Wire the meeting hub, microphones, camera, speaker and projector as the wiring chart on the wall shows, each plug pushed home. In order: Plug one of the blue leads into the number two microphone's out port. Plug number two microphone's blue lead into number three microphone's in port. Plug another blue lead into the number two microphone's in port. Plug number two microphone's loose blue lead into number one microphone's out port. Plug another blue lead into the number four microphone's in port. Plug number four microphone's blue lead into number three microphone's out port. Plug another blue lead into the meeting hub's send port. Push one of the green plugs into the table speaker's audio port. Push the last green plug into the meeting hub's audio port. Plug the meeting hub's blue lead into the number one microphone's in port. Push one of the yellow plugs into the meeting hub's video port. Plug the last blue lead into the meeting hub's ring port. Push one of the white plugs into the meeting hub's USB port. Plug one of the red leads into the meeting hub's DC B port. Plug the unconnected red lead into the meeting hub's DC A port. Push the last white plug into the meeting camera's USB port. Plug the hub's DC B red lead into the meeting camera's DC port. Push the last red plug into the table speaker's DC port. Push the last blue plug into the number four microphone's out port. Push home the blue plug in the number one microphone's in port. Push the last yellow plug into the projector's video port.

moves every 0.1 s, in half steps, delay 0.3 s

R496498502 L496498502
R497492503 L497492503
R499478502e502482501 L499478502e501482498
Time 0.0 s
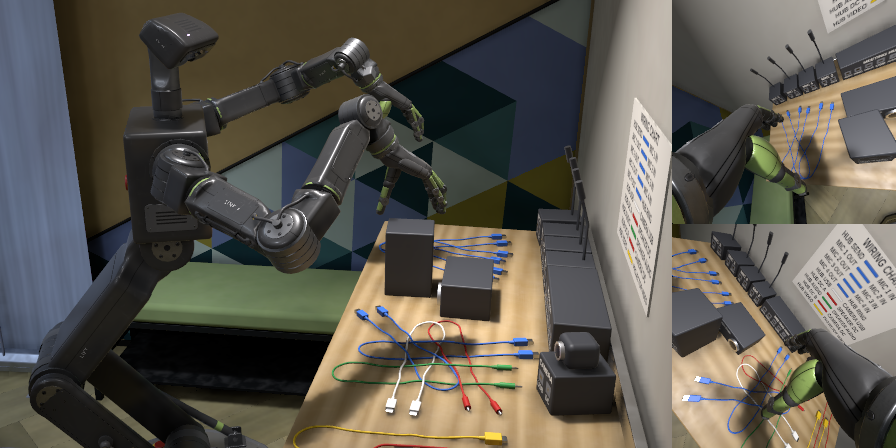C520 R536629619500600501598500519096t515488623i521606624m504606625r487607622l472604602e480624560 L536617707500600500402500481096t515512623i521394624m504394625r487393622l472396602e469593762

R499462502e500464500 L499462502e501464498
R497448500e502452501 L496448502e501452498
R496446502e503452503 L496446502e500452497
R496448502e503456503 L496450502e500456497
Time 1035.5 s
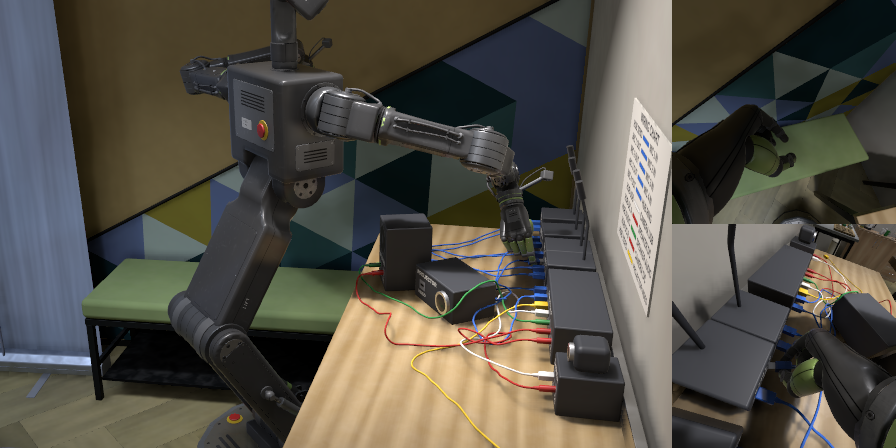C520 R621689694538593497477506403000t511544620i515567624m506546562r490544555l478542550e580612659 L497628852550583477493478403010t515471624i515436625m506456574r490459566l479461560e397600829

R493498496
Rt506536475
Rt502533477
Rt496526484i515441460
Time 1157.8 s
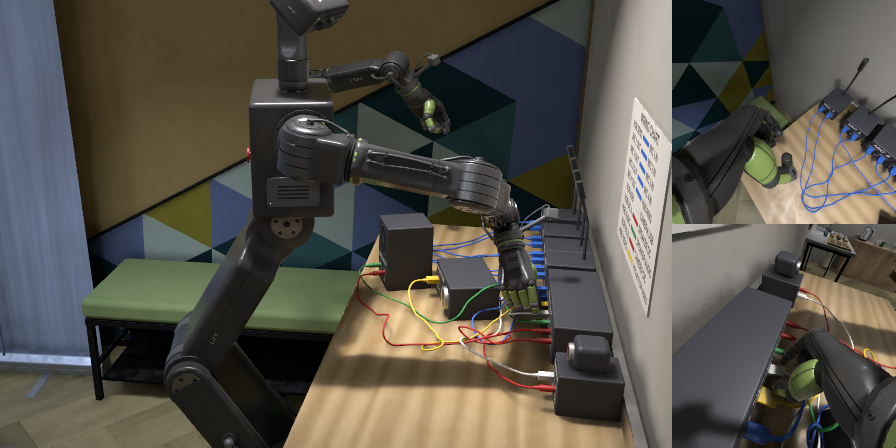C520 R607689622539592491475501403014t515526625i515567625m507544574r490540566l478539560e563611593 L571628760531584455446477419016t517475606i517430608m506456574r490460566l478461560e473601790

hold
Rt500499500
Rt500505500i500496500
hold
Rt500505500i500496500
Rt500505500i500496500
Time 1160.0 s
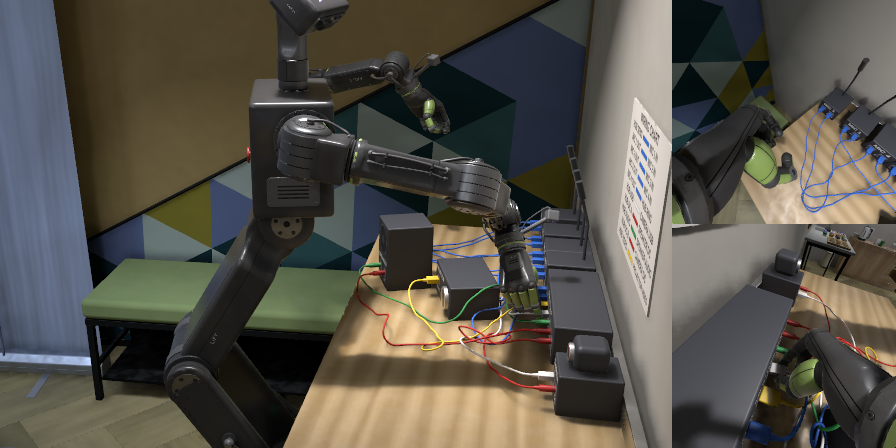C520 R607690622539592491474501403002t514535624i516560625m507544566r491540558l479539553e563612593 L571628760532584455446477419016t517475606i517430608m506456574r490460566l478461560e473601790

hold
hold
R504498498501504498500t508538480i508463479r500501499l500501499
R508498499501510498500t509540478i509462477
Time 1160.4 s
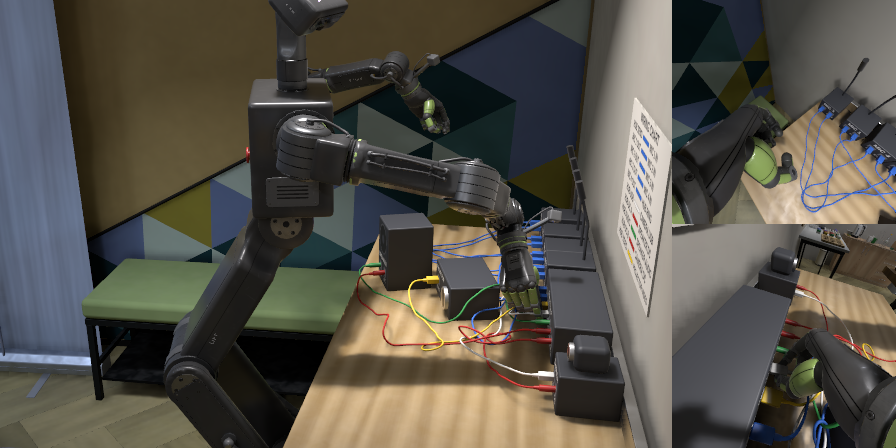C520 R608690623539592489470501404002t513535624i516560625m507545563r490541557l479540552e563612595 L571628760532584455445477419016t517475606i517430608m506456574r490460566l478461560e473601790

R510498501500512500500r500501499l500501499
R511498502498510499500r500501499
R510498501500506497500
R510498498t510538479i509460476
hold
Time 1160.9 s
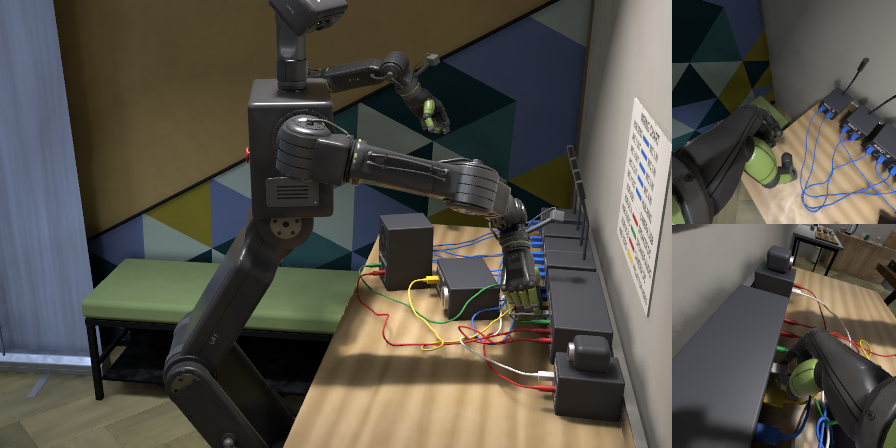C520 R608690623537592487465501406002t512536623i516560625m507545563r490542556l478541551e563613597 L571628760532584455445477419016t517475606i517430608m506456574r490460566l478461560e473601790

hold
hold
R505496497501496498500t511535481i508462479
R500496497501492498500t511533483i508464481
R497498497501490498500t510532484i507465482
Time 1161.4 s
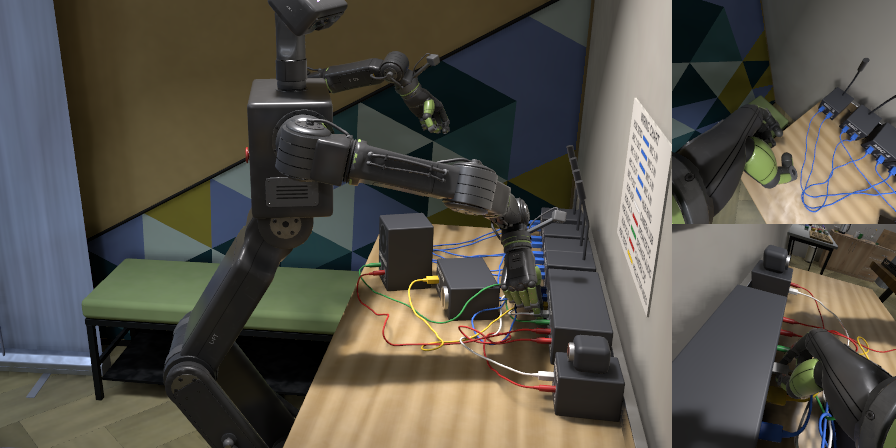C520 R608690623537592486463501407001t512537623i515561625m507545563r490543556l478542551e563614598 L571628760532584455446477419016t517475606i517430608m506456574r490460566l478461560e473601790

R494498498501490498500t509532485i507466483
Rt508531485i507467483
R497498497i507468484
R497498497
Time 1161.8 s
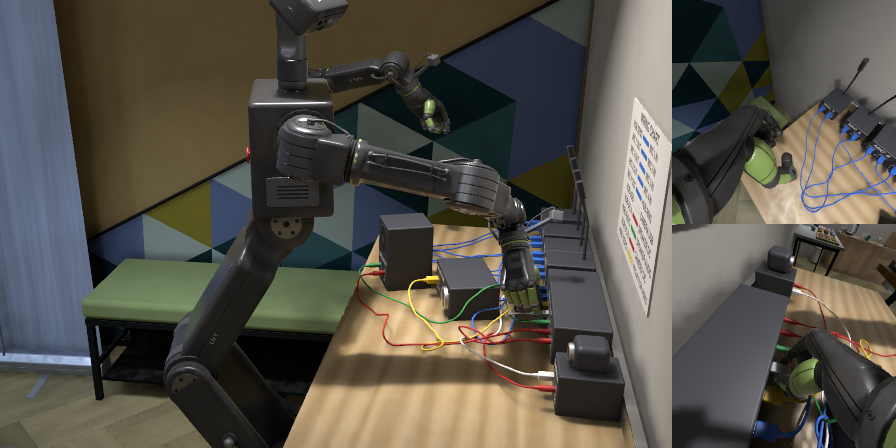C520 R608690623538592489468502405002t515536623i516561625m507545563r490543556l478542551e563613596 L571628760531584455446477419016t517475606i517430608m506456574r490460566l478461560e473601790

hold
R497498497500500500500
Rt506531485
Rt506530486i506470485
Rt506529487i506471486
R496498499500498500500t506528488i506472487
R493500496500494500500t505527488
R491500495500490500500i505473487
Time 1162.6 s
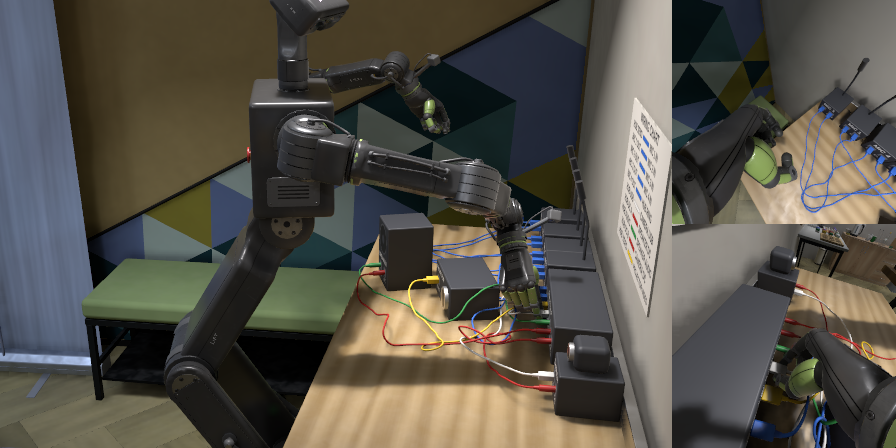C520 R607690623539592489470502405002t516535624i516561625m507545563r490543556l478542551e563612595 L571628760531584455446477419016t517475606i517430608m506456574r490460566l478461560e473601790

R493498496500490500500t504527488
Ri505474488
R496498499500502500500
R496498502500506500500
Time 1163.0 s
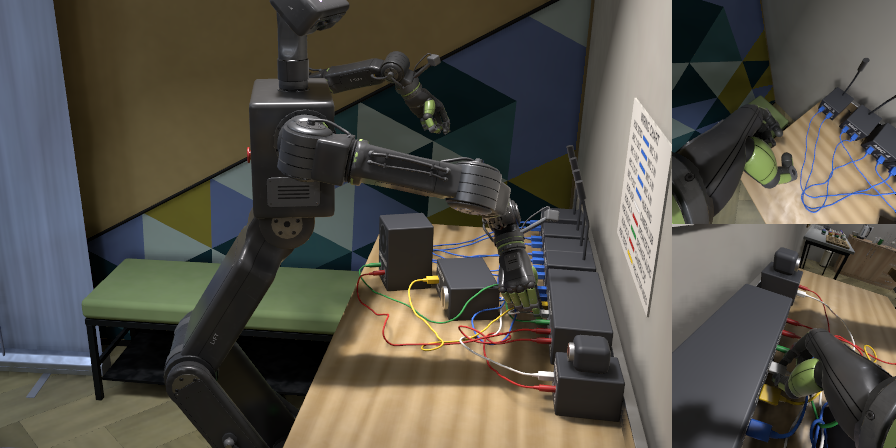C520 R607690623539591491475501403003t517534624i516560625m507545563r490543556l478542551e563612594 L571628760531584455446477419016t517475606i517430608m506456574r490460566l478461560e473601790

hold
hold
hold
hold
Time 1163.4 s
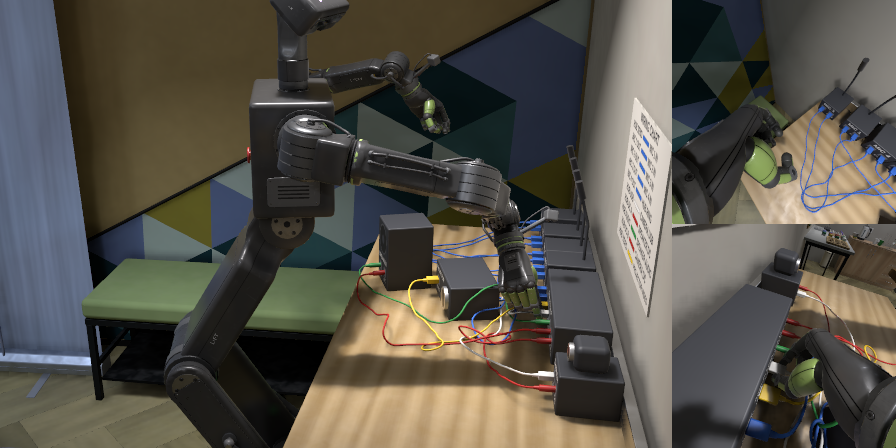C520 R607690623539591490474501404003t517534624i516560625m507545563r490543556l478542551e563612594 L571628760531584455446477419016t517475606i517430608m506456574r490460566l478461560e473601790

hold
R500498497t502527489
R504498495
R501498496500498500500
R498498496
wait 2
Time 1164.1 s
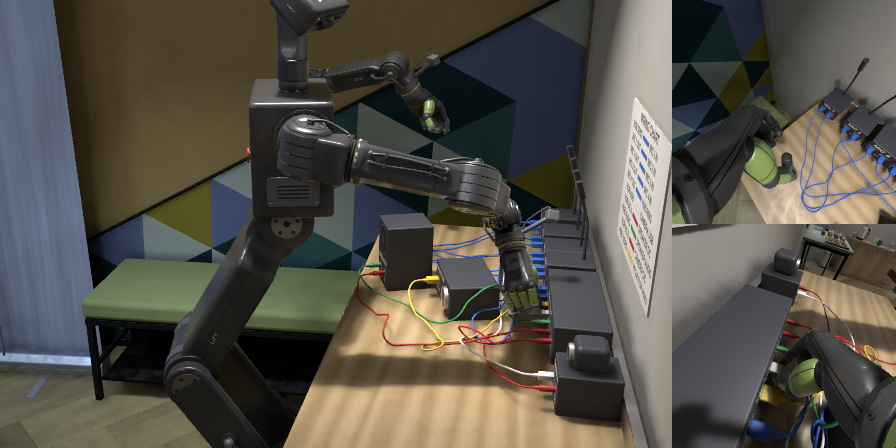C520 R607690623539592490474501404003t516534624i516560625m507545563r490543556l478542551e563612594 L571628760532584455445477419016t517475606i517430608m506456574r490460566l478461560e473601790

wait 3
Rt502514495i502487495
Rt501500500i500499500
Rt500498500i500502500
Rt500496500i500504500
Rt500494500i500506500m500500502r500499502l500499501
Rm500497504r500498506l501498505
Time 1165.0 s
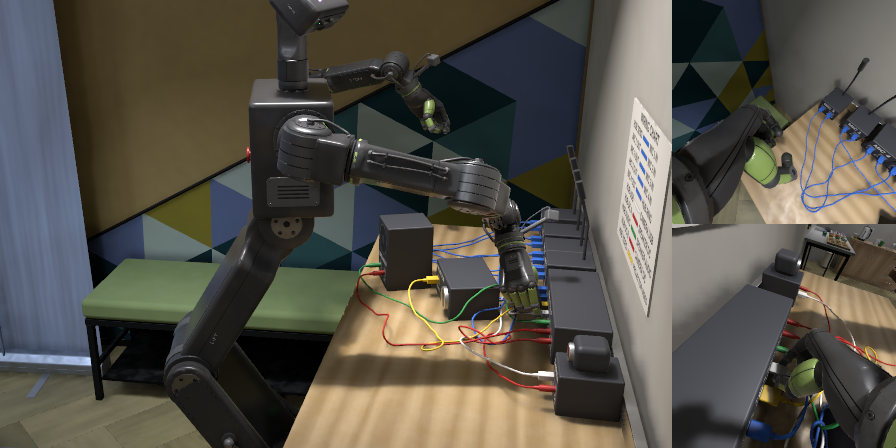C520 R607690623539591491475501403005t516533624i516560625m507545563r490543556l478542551e563612594 L571628760531584455446477419016t517475606i517430608m506456574r490460566l478461560e473601790

Rt499497500i499502500m499500506r500499504l500499504
Rm499500506r500499503l501498504
Rm500500503r500499505l500499504
R497498497m500500502l501499504
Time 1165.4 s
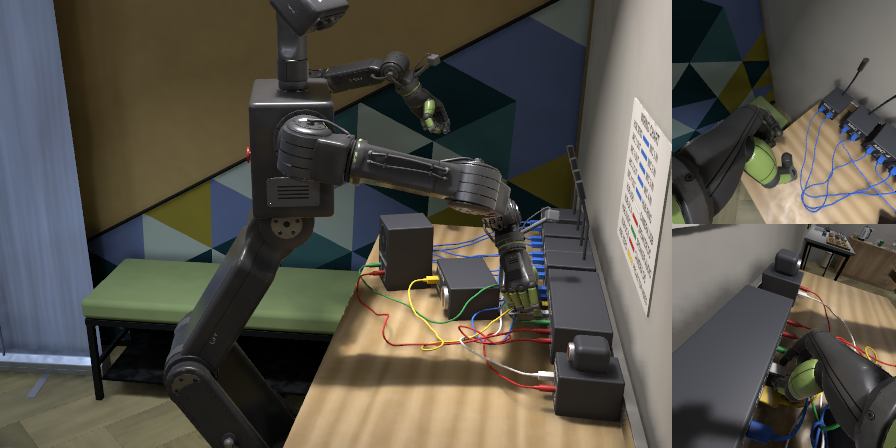C520 R607690623539591491474501403012t516528624i516566625m507544565r490541558l478540552e563612594 L571628760531584455445477419016t517475606i517430608m506456574r490460566l478461560e473601790

Rt499498500m500500502r500500504l500501503
Rm500501503l501500502
R497494497t499498500m500500502r500500501l500500501
R494486498m500500502
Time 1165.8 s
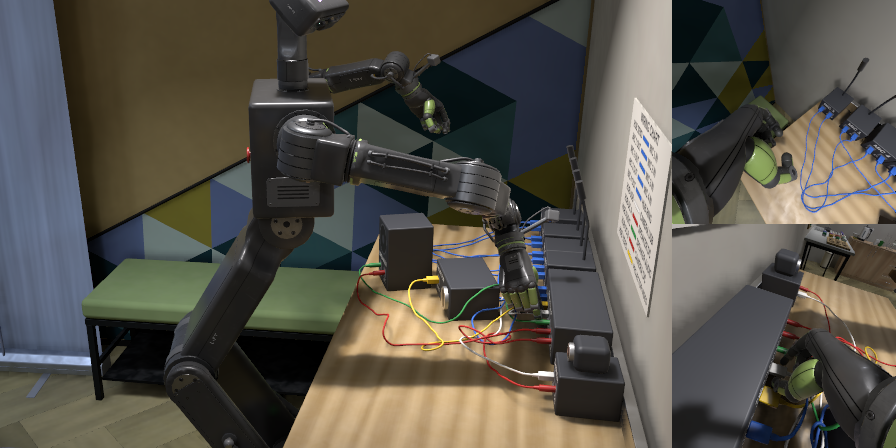C520 R607690622539591491475501403012t515528624i515566625m506543570r490540564l478539558e563612594 L571628760531584455445477419016t517475606i517430608m506456574r490460566l478461560e473601790

R490476499m500500502
R487470499t500501500
R489472498
R490476499
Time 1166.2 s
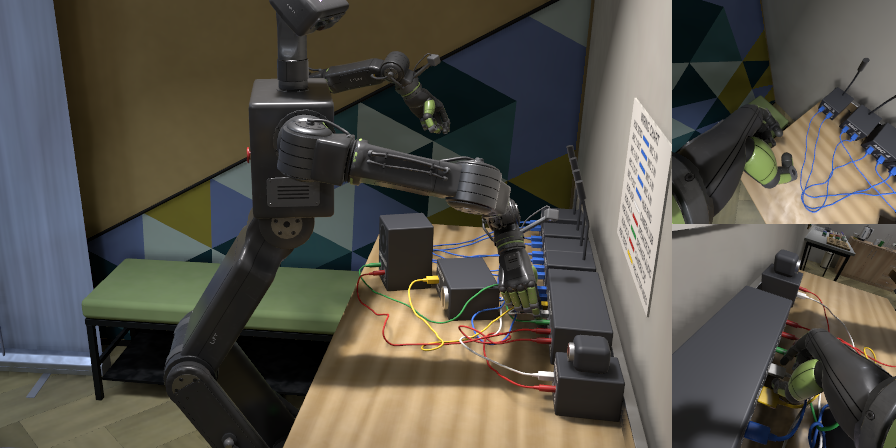C520 R607689622539591491475501403014t515526624i515566625m507543572r490540566l479539560e563611593 L571628760531584455446477419016t517475606i517430608m506456574r490460566l478461560e473601790

R493484499
hold
hold
R498498499
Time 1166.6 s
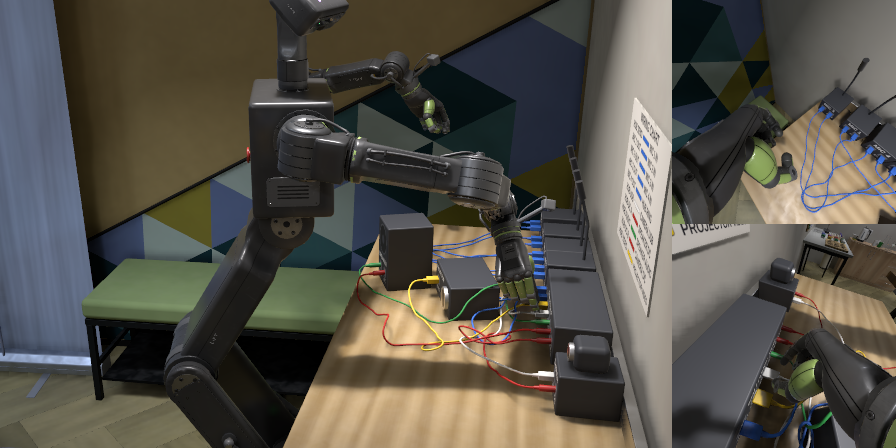C520 R605683623539591491475501403013t515527624i515566625m507544574r490540566l478539560e564608591 L571628760531584455446477419016t517475606i517430608m506456574r490460566l478461560e473601790

hold
R492490493t500487500i500513500 Lt498512503i498489502
R485478484t500475500i500525500 Lt498516511i498481515
R475460471503500500500t500472500i500528500e499460465 Lt499522516i499475516
R466446457e497440455 Lt500519514i500483511
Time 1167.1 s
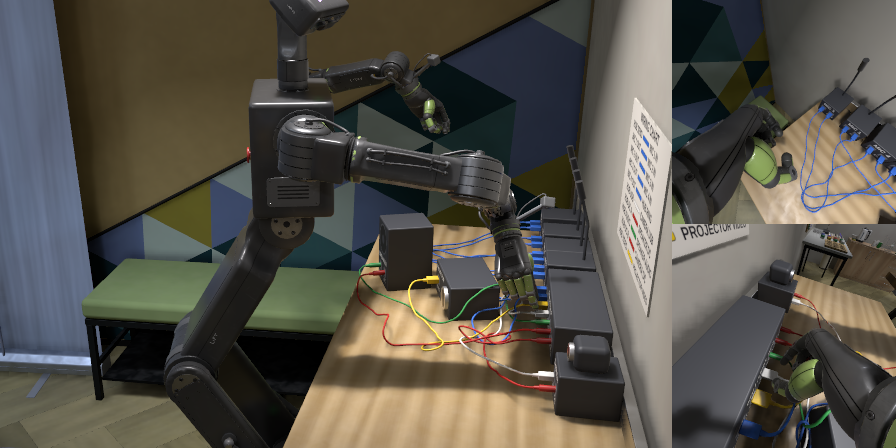C520 R604682623539591491475501403013t515527624i515567625m507544574r490540566l478539560e564607591 L571628760531584455446477419017t517475606i517430608m506456574r490460566l478461560e473601790

R458442445500500500500e490444441 Lt501512507
R454444431e481442433 Lt499505502
R452452418e472442423 Lt499501500
R449464403e461458411 Lt499501500
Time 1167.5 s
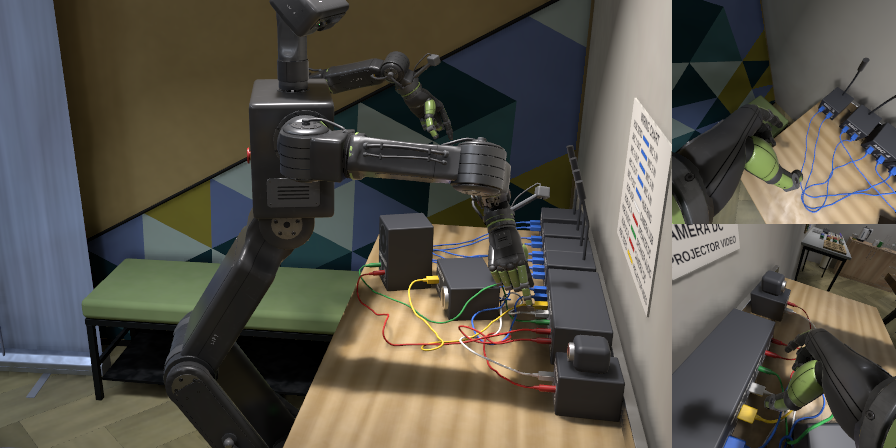C520 R599673616540591492475502403056t515498624i515596625m507544574r490540566l478539560e563600584 L571628760531584455445477419056t516500624i515403625m506456574r490460566l478461560e473601790

R450474396e451472404
R451478391e439478402
R450478393
R448476395e413498398
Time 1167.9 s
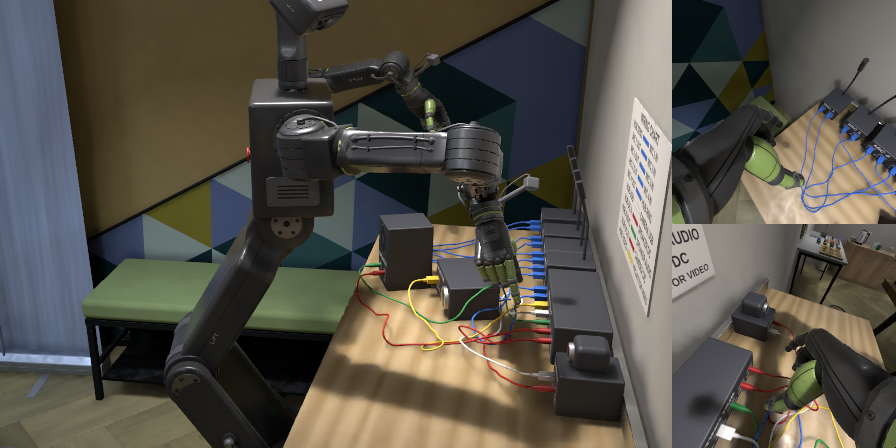C520 R588664598540591492475502403058t515497624i515596625m507544574r490540566l478539560e557589567 L571628760531584455445477419058t515503624i515403625m506456574r490460566l478461560e473601790

R448478395
R448478392
R450478393
R451480394e357544424
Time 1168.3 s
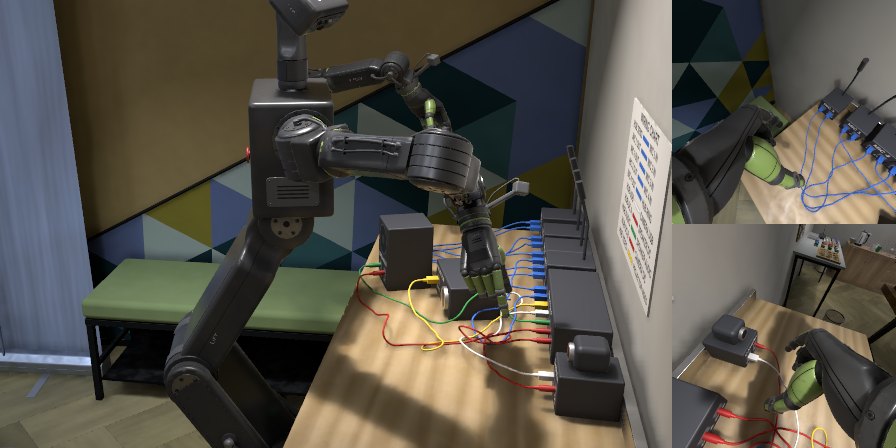C520 R578660575540591492475502403058t515497624i515596625m507544574r490540566l478539560e541585545 L571628760532584455445477419059t515503624i515403625m506456574r490460566l478461560e473601790

R450480393e344558442
R447478390e343558462
R450478399e357550482
R455478403
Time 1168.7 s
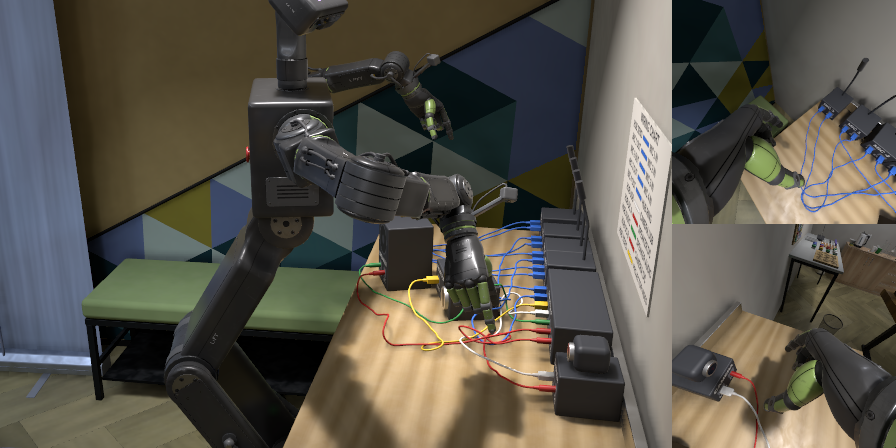C520 R567655552540591492475502403058t515497624i515596625m507544574r490540566l478539560e513591527 L571628759531584455445477419059t515503624i515403625m506456574r490460566l478461560e473601790

R462482419
R473488445
R486494470
R496496489
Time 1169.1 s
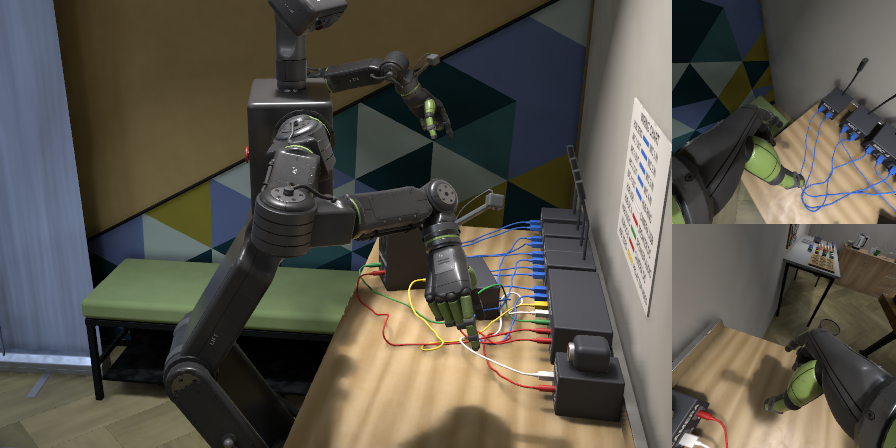C520 R557651531540591492475502403058t515497624i515596625m507544574r490540566l478539560e481602522 L571628759532584455445477419059t515503624i515403625m506456574r490460566l478461560e473601790

hold
hold
hold
hold
